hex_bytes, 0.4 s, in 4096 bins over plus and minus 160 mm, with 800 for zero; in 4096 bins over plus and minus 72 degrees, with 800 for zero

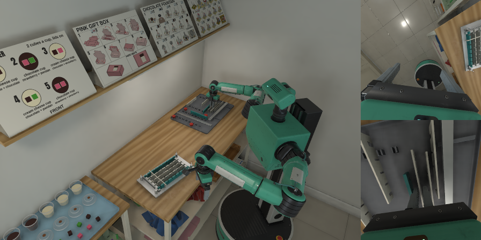R 306 1297 1994, 0 100 0, 83 0 -56, 12. L 124 1009 845, 0 100 0, -25 0 97, 110. Base. Camera 1329, 1 59 81, 100 -2 0

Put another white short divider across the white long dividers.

7FC80080A7FB800800FFE800800800800800800000800800800
